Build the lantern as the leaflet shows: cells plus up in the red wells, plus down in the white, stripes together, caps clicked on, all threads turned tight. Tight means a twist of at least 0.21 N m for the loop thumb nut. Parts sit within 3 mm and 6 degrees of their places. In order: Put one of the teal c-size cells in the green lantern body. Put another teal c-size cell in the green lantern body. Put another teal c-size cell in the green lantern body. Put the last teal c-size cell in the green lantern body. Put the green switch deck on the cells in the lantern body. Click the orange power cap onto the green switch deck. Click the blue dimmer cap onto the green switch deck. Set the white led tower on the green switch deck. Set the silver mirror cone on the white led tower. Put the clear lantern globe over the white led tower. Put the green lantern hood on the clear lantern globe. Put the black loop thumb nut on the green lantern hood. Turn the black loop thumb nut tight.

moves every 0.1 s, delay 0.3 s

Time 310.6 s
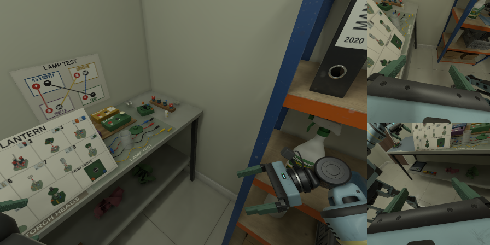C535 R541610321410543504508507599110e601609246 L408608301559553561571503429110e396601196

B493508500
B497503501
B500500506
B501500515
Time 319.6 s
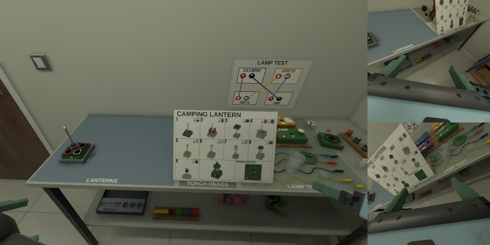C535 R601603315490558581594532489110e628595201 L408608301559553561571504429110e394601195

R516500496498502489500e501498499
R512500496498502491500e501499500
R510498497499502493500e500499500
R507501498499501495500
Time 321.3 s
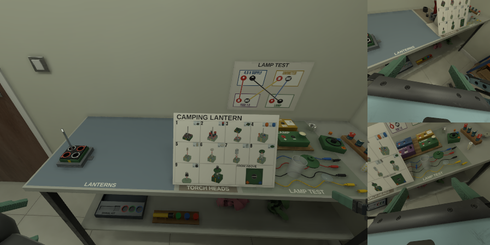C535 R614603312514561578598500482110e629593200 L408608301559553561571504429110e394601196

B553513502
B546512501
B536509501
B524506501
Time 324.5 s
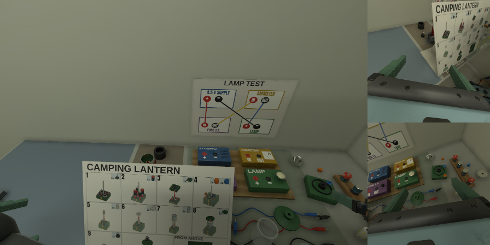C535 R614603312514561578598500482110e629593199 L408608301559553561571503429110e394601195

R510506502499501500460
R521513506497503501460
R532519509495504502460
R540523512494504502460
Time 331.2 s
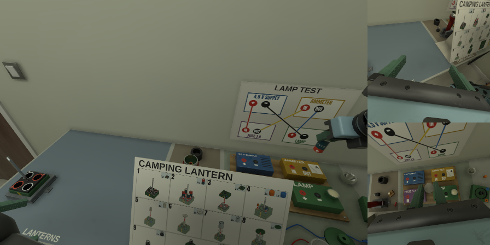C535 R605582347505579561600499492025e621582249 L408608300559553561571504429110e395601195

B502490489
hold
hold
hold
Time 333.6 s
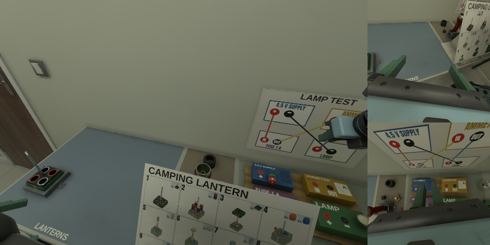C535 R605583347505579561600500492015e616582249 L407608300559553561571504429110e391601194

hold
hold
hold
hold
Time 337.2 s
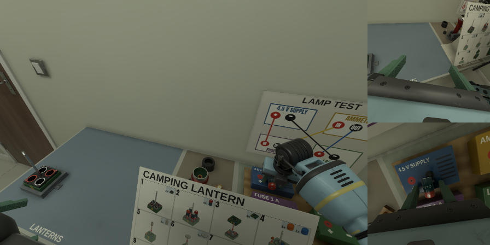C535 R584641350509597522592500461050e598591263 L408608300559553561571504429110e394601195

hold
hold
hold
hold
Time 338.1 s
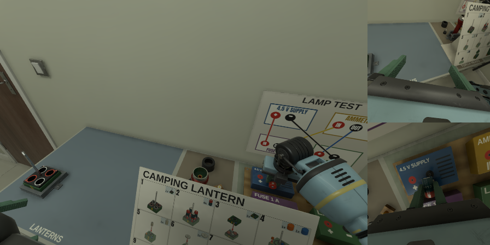C535 R584638350510597522592499461024e599591263 L408608300559553561571503429110e394600195

R523448493509507495500e523483491
R523447494509507495500e526476492
R522449493508506495500e523476493
R522450493508506495500e521473493
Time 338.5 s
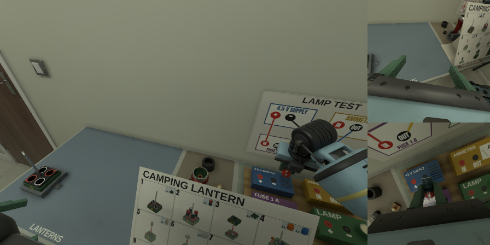C535 R591617348517594530589499454024e605587261 L408608300559553561571504429110e394601195

R520453495508506496500e518474493
R515466496506505497500e512482496
R510479497503503498500e508487497
R505488499502501499500e505491498
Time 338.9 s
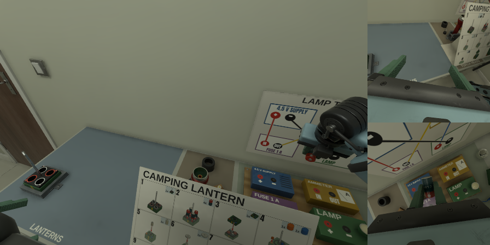C535 R601594345527587541584499446024e616576258 L408608301559553561571504429110e394601195

hold
R500501500
hold
hold
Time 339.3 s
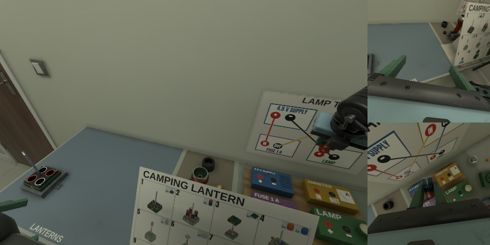C535 R605586344531585544582500442024e620569256 L408608300559553561571504429110e394601195

B500501500
B499504501
B498507502
B497509503
B497512504
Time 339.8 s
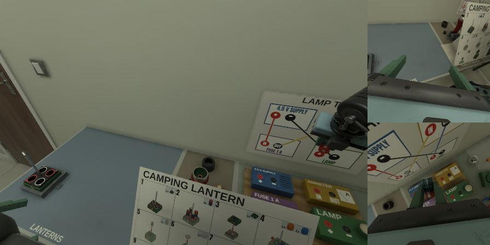C535 R604586344530585544582500443024e620569256 L408608300559553561571504429110e394601195

B496514504
B496517505
B495519506
B494521506
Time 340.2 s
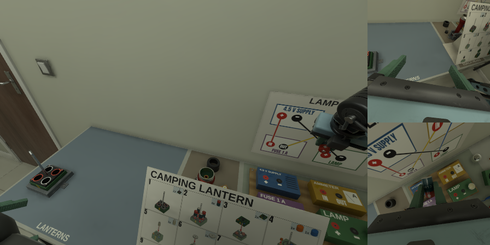C535 R604586344530585544582500443024e621569256 L408608300559553561571504429110e394601195

B493523507
B493526508
B493528508
B492529508
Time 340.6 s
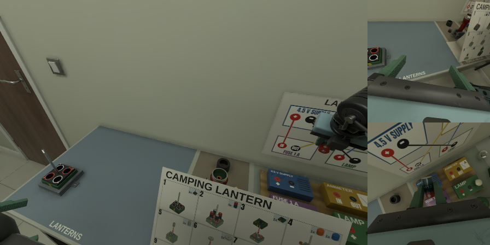C535 R605586344530585544582500443024e621569255 L408608300559553561571504429110e395601195

B492531509
B491533510
B491534510
B490535511
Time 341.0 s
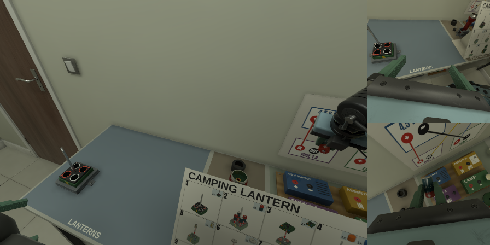C535 R605586344531585544582500443024e622569255 L408608300559553561571503429110e396600195

B490536511
B490537511
B490538511
B489539512
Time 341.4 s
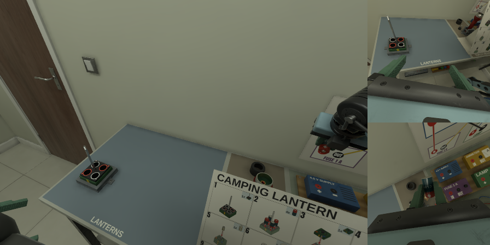C535 R605586344531585544582500443024e622569255 L408608300559553561571504429110e396601195

B489539512
B489539512
B489539511
B490539511
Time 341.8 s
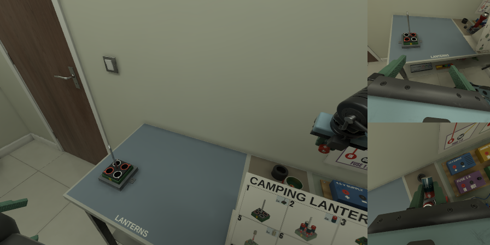C535 R605586344531585544582500443024e623569255 L408608300559553561571504429110e396601195

B490539512
B489539512
B489538511
B490537511
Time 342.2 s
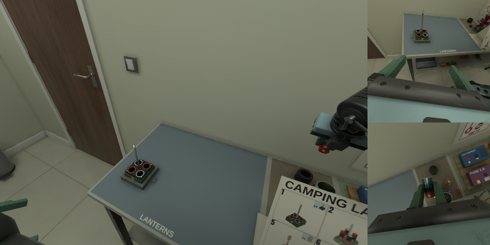C535 R605586344531585544582500443024e623569255 L408608300559553561571504429110e396601195

B491536511
B491535510
B491533510
B491532510
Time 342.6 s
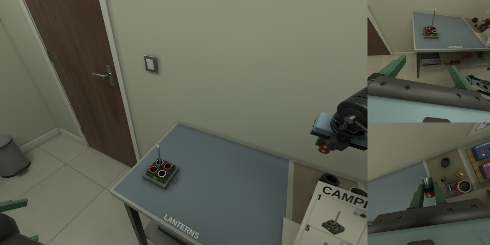C535 R605586344531585544582500443024e623569255 L408608300559553561571504429110e396601195

B491530509
B492529508
B493527508
B494525508
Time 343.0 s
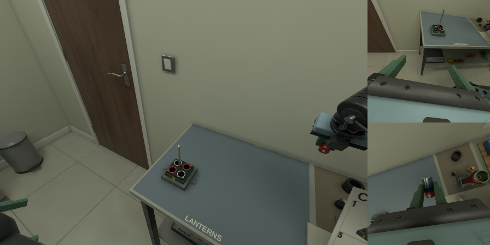C535 R605586344531585544582500443024e622569255 L408608300559553561571504429110e396601195

B494522507
B494520506
B495518505
B496515504
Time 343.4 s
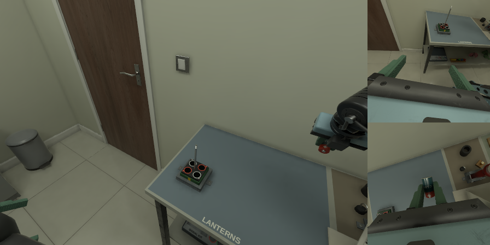C535 R605586344531585544582500443024e622569255 L408608300559553561571503429110e395601195

B497513504
B497511503
B498508502
B499505502
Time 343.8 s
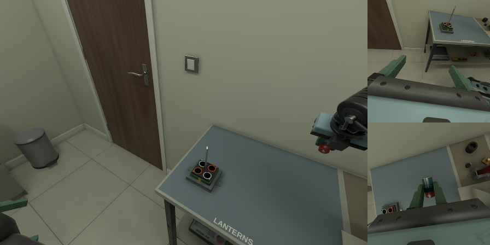C535 R605586344531585544582500443024e621569255 L408608300559553561571503429110e395601195

hold
hold
hold
hold
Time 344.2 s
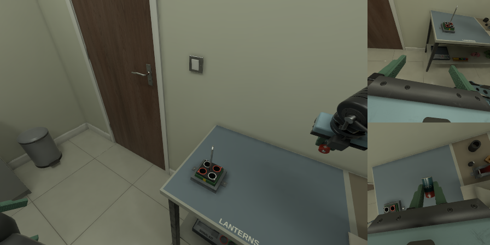C535 R605586344531585544582500443024e621569256 L408608300559553561571503429110e394601195

hold
R492510499499506502500
R484523498499513504500e493501508
R475536498498520505500e490498512
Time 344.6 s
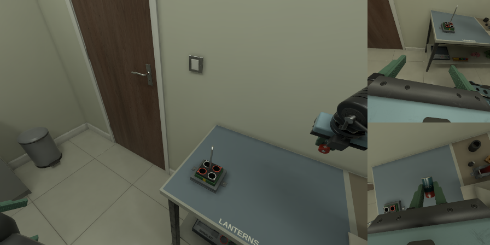C535 R605586344530585544582500443024e620569256 L408608300559553561571504429110e394601195

R469542497498525506500e484499517
R464547496497528507500e478503520
R464548495497528508500e473510520
R464548496497528508500e471513518
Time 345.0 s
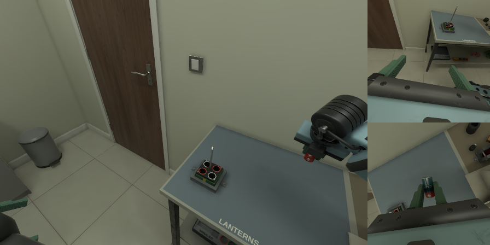C535 R596598343534588534566503425024e617569259 L408608300559553561571504429110e394601195

R464548496497528508500e468515517
R463548496498528507500e465521514
R463547496498528507500
R466543496498525507500
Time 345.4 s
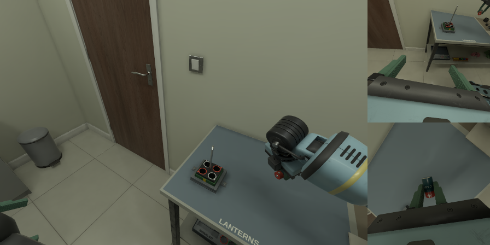C535 R580619341534593514528505404024e606573267 L408608300559553561571504429110e394601195

R472537497498521506500
R483529498499513503500
R492522499500506502500
R498517500
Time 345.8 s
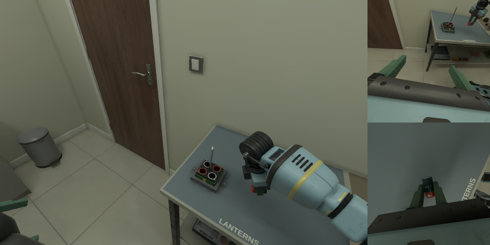C535 R565639339526596498488501401024e590583272 L408608300559553561571504429110e394601195

R500515500500500500500
R500509500
hold
hold
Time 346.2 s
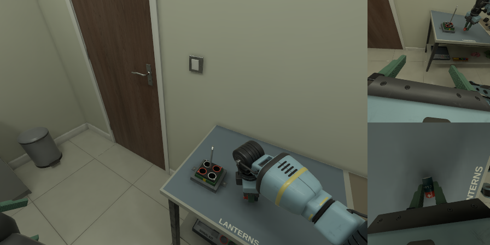C535 R562649339523597495479500402024e584587273 L408608300559553561571504429110e394601195

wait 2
R500502500
R500504500
R500504500
R500504500
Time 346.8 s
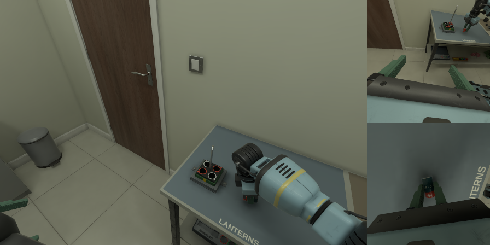C535 R562651339524597495479500402024e583588273 L408608300559553561571504429110e394601195

R500505500
R500505500
R499504500
R500500500
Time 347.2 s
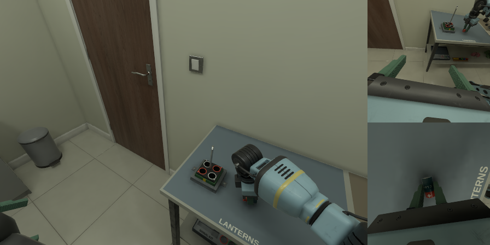C535 R562652339524597495479500402024e582588273 L408608300559553561571504429110e394601195

hold
hold
hold
hold
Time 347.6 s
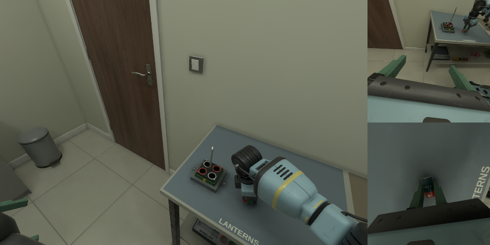C535 R562653339524597495479500402024e582588273 L408608301559553561571504429110e394601195

hold
R500500500500500500526
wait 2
R500500499500500501500
R500499499501500506500
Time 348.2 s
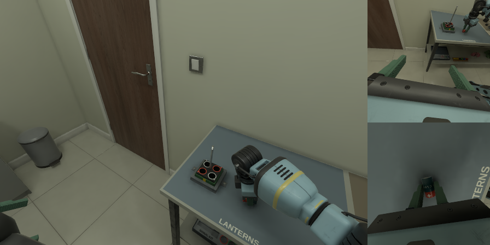C535 R562653339524597495479500402034e582588273 L408608300559553561571504429110e394601195

R501498500503500513500
R504497500504500520500
R504495499505500525500
R504494499506500528500
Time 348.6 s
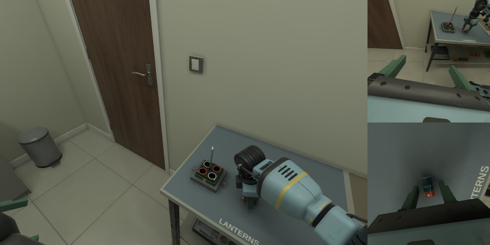C535 R562653339517598496480500402050e584589272 L408608300559553561571503429110e394601195

R504494499506500529500
R506495499506500529500
R507496499506501529500
R507497498506501528500
